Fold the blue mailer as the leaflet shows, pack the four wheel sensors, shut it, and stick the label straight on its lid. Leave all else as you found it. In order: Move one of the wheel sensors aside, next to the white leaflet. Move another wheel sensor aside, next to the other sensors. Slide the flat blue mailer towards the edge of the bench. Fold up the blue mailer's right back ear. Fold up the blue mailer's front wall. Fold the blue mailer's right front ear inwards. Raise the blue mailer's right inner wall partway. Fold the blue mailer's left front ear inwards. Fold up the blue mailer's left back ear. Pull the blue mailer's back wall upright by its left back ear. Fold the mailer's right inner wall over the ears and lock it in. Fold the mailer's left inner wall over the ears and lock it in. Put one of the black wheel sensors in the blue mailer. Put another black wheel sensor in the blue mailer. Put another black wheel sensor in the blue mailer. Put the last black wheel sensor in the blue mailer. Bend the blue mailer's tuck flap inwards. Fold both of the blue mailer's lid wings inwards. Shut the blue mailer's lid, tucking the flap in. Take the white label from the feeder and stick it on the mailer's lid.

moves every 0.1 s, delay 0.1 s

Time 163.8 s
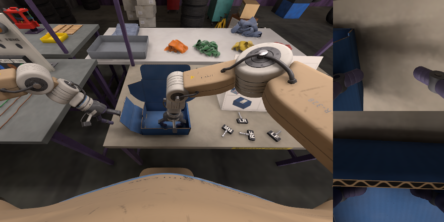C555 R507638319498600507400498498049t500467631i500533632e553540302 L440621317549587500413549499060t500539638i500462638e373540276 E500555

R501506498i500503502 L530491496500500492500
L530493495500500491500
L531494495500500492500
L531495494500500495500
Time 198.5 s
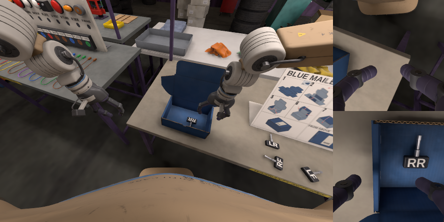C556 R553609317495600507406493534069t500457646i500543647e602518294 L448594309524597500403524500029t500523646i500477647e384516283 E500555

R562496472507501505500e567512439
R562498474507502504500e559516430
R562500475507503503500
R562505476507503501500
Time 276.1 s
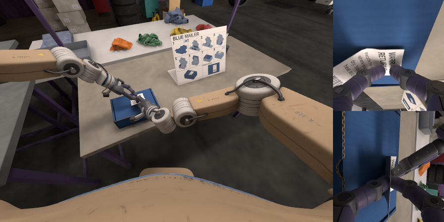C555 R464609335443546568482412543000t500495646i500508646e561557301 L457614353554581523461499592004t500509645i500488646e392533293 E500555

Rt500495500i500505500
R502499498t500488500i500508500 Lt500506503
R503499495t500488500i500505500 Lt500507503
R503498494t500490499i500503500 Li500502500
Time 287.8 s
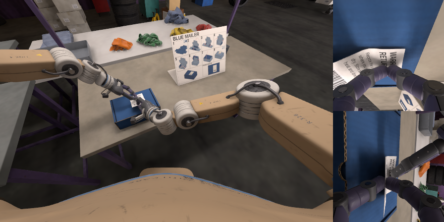C555 R465609334442545568481412543000t500490644i500502644e563561300 L456614353553581524458500591000t500505645i500493646e392532292 E500555

Rt500506498i500489495 Lt500494497i500512495
Rt500502499i500496498 Lt500492497i500515494
Rt500499500i500501500
Rt500497500i500503500 Lt500492497i500515494
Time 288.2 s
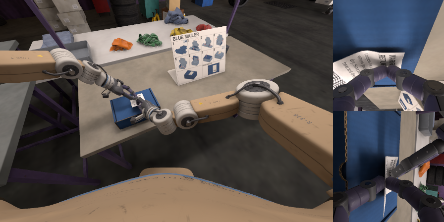C555 R465609334442545568481412543000t500489644i500502645e562561300 L456615353553581525458500591000t500505644i500493646e391533293 E500555

Rt500495500i500505500
Rt500496500i500504500 Lt500493497
Lt500491497i500516494
Rt500499500
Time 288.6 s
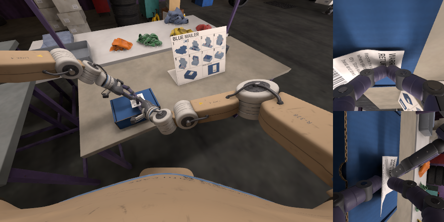C555 R465609334442545568481412543005t500485644i500506644e563561300 L456615354553581525458500591000t500504644i500493646e391533293 E500555

Rt500499500
hold
hold
hold
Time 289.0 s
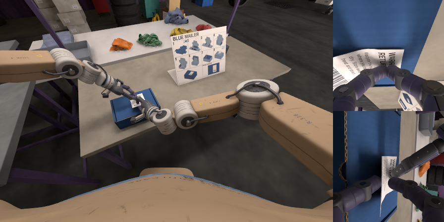C555 R465609334442545568481412543007t500484644i500507645e563561300 L456614354553581525458500591000t500504645i500493646e391533293 E500555

Rt500494501i500509501
R502499498t500492502i500510502
R502499496t500492502i500510502
R502499496t500494501
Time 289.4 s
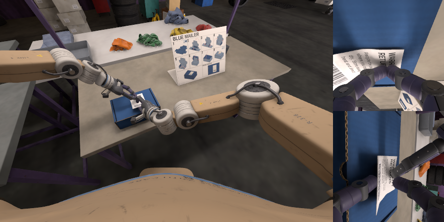C555 R465609334442545568481412543020t500477646i500515646e563561300 L456614354553581525458500591000t500504645i500493646e391533293 E500555

R502499495
R501498499t500499500 L501499499500500500500
R500498500
Rt500501500
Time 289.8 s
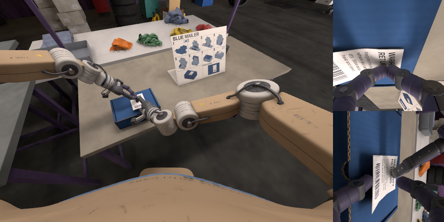C555 R465609334442545568481412543028t500473646i500518647e563561300 L455614353553581525458500591000t500504646i500493647e391533292 E500555

Rt500502500 L501499498
Rt500503500
hold
Rt500502499 L501499497
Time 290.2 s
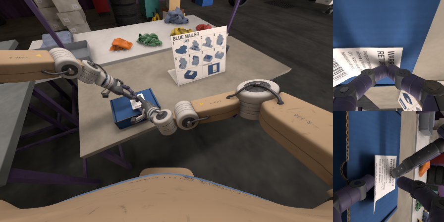C556 R465609333442545568481412543026t500475647i500518647e563561300 L456614353553581525458500591000t500504646i500493647e391533292 E500555

Rt500502499 L504499491500500501500i500516492
R501497499 L507499485499500502500
L508500482
R501498499 L508501483
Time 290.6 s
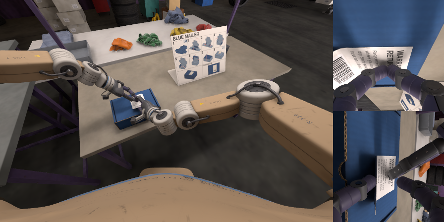C556 R465609333442545568481412543025t500476646i500518647e563561299 L457614349552582524458500591000t500505646i500493647e390532291 E500555

L505505488
Rt500501500 L503508494
L501509496i500515493
hold
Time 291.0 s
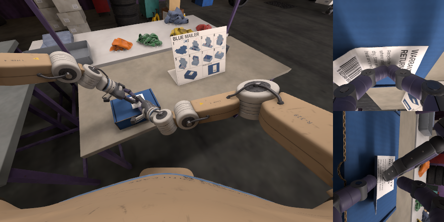C555 R465609334442545568481412543025t500477646i500518647e563561300 L459615347552581525458499591000t500505646i500494646e389533291 E500555

hold
hold
R501498498
R502498497
R502498496
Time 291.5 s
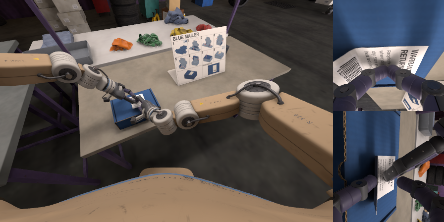C555 R465609334442545568481412543025t500477646i500518647e563561300 L459615347552581525458499591000t500505646i500494646e389533291 E500555

R503498496
R503497495
R503497495
R501499499 L501498499500500500500
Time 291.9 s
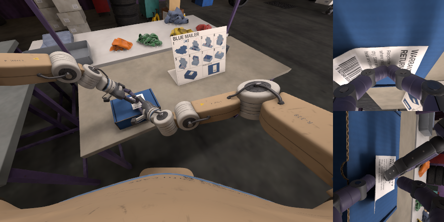C555 R466609333442545568481412543027t500475647i500518647e564561300 L459615347553581525458499591000t500505646i500494646e389533291 E500555

Rt500504498
R501498499
Rt500502499 L501499498
hold
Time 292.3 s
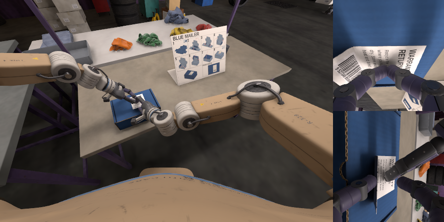C556 R465609332442545568481412543024t500477646i500518647e563561299 L459614347553581525458499591000t500505646i500493647e389533290 E500555

hold
R500496501 L502500494499500501500
R499494503t500500501 L503501490t500493497i500511495
R500495502 L503505491t500496498i500508497
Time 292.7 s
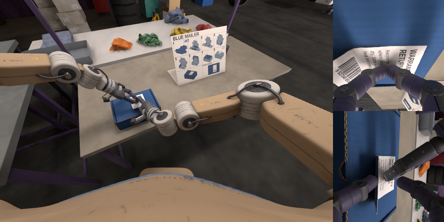C556 R465608333442545568481412543023t500478645i500518647e563561299 L459614346552581525458499591000t500505646i500494647e389533290 E500555

Rt500499500 L502510495t500492496i500513494
Rt500499500 Lt500490495i500515493
L501510496498501501500
hold
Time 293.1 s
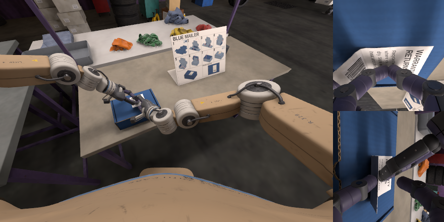C555 R465607334442545568481412543024t500477646i500518647e564561300 L460615345553581526458499591000t500506646i500495646e388533291 E500555

hold
Rt500499500
hold
R501498499
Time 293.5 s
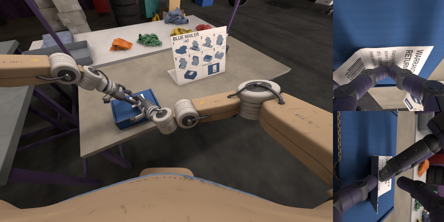C555 R465607334442545568481412543024t500477646i500518647e563561300 L459615345553581525458499591000t500506645i500495646e388533291 E500555

R502496497
R502495496
R503494495t500501500
R503494494
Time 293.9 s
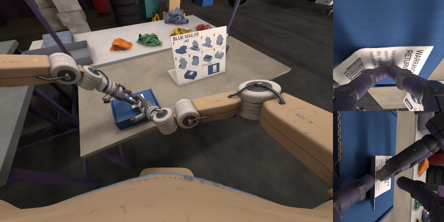C555 R465607333442546568481412543028t500473647i500518647e564561300 L460615345553581525459499591000t500506645i500495646e388533290 E500555

R503494493t500505499
R503493492t500507498
R503493492t500508497
R503493493t500509497
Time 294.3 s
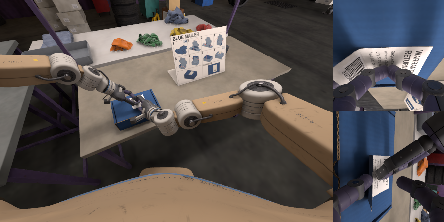C555 R466605332442545568481412543031t500471648i500518647e565561300 L460615344553581524459500591000t500505645i500494646e388533290 E500555

R503493493 L499510499
R503496496t500503500
hold
Rt500501501
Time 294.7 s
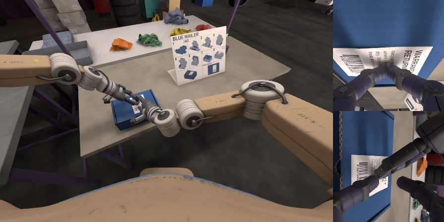C555 R467603330442545568481412543022t500480645i500518647e565561301 L460615345553581524459500591000t500505645i500494646e388533291 E500555

hold
hold
hold
R515495501 L498508502506500505500
R531490503t500494500i500506500e531492503 L497506505513500508500
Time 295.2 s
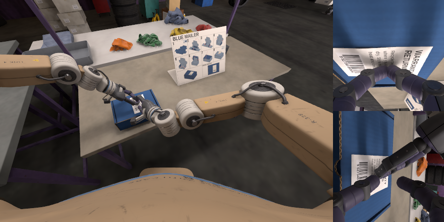C555 R467603330442545568481412543021t500481646i500518647e566561301 L460615345553581525459499591000t500505645i500494646e388533291 E500555

R540486509t500486500i500515500e540487503 L496504508517500509500
R542484515e543486500 L497502507517500509500
R543481519e545485497 L502502495511500506500i500515494
R543480520e543483494 L507502482
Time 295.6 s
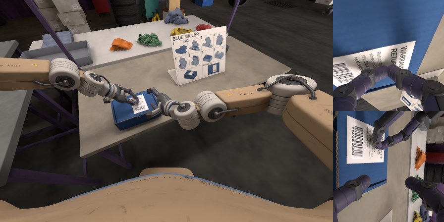C555 R484598335442545568481412543046t500468646i500531647e581557301 L459614347544579542461474589000t500505645i500494646e387533290 E500555

R542480520i500501500e541481492 L511501473
R540481518e537482490 L512501470
R526487511 L513501470
R510494504 L513500474t500492497i500509496
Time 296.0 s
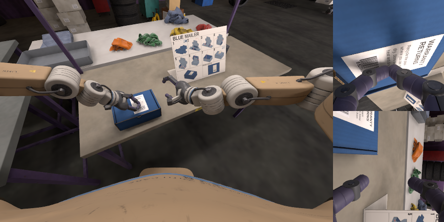C555 R501590343442545568481412543049t500467646i500533647e598549297 L463615337543579544461472588000t500507646i500495646e386533289 E500555

L519500488t500496499i500503499
L522500504t500497499i500503499
L512500519t500497498i500502499e517498511
L496500529
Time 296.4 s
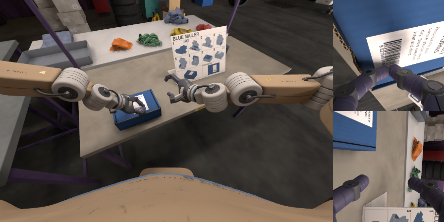C555 R502590344442545568481412543049t500467646i500533647e601548297 L470615335543579543461473588000t500507647i500495646e391533292 E500555

L486500534
L483501536
L483501536
L483501532i500502499
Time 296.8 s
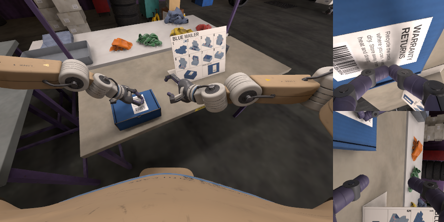C555 R501590344442545568481412543049t500467646i500533647e600548297 L465615349544579543461473588000t500507646i500494645e392533293 E500555

L479502515t500498498
L473502498
L469502488t500498499
L472502485i500501500e479498484
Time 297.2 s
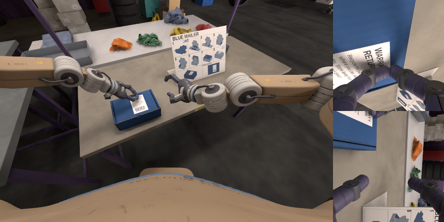C556 R501590343442545568481412543049t500467646i500533647e600548296 L456615354544579543461473588000t500508645i500495645e389533291 E500555

L488501477e486496488
L504501469
L514501465
L516500463i500499501
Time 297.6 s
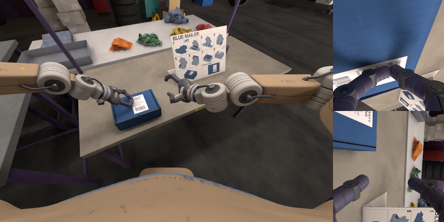C556 R501589343442545568481412543049t500467646i500533647e601548296 L453615344543579544461472588000t500509646i500496645e382532285 E500555

L516500463
L515498466t500498499
L508488477
L498476488i500501499
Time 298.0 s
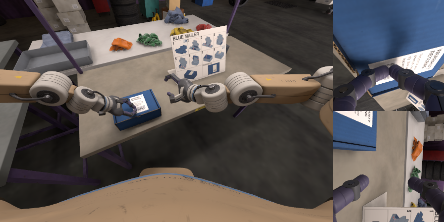C555 R501589343442545568481412543049t500467646i500533647e600548297 L459614330543579544461473588000t500508645i500494646e381533285 E500555

L481469490t500504500i500495500e483479480
L466468485t500515501i500485501
L458469481t500520500i500479501
L456469481t500516500
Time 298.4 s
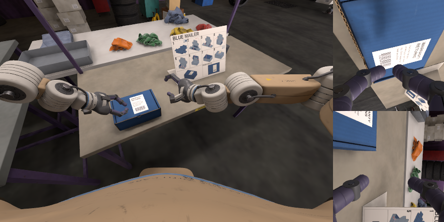C556 R501589343442545568481412543049t500467646i500533647e600548296 L449602324543579544461472588015t500517646i500485646e373526275 E500555

L456469481t500507500
L459471482i500497500
L475482488
hold
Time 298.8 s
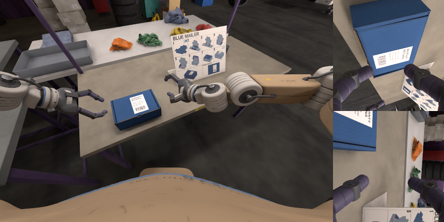C555 R502589344442545568481412543049t500467646i500533647e601548297 L432590317544578544461472588039t500528646i500473647e361527253 E500555

Lt500499500
L501498500i500501500
hold
Lt500499500
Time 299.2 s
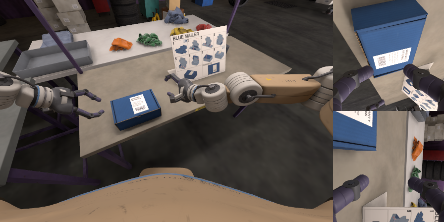C555 R502590344442546568481412543049t500467646i500533647e601548297 L431590317543579543461473588038t500527646i500473647e360528250 E500555

Li500501500
hold
R501499499
hold
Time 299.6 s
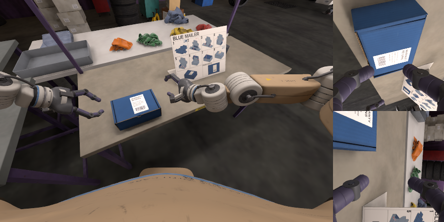C555 R502589344442545568481412543049t500467646i500533647e601548297 L431590317543579543461473588036t500527646i500474647e360528250 E500555

hold
hold
hold
hold
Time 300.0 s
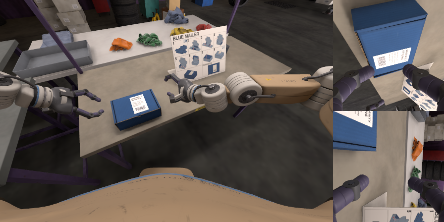C555 R501589344442545568481412543049t500467646i500533647e601548297 L431590317543579543461473588036t500527646i500474647e360528250 E500555

done
